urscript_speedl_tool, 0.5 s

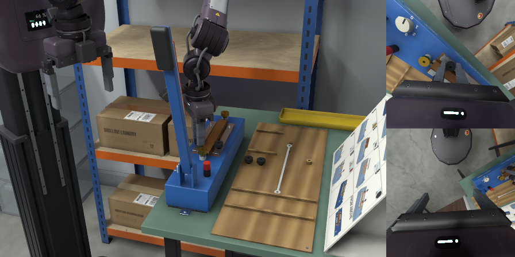R -232 352 843, 0 100 0, 72 0 69, 110. L -4 589 1074, 0 100 0, -33 0 94, 24. Base. Camera 676, -1 46 89, 100 3 0

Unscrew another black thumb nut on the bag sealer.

speedl(in_tool([0.000, 0.000, 0.000, 0.00, 0.00, 0.00]), a=5) # right
rq_move(0) # right
speedl(in_tool([0.000, 0.000, 0.000, 0.00, 0.00, -1.99]), a=5) # left
rq_move(226) # left
set_base([0.000, 0.000, 0.000])
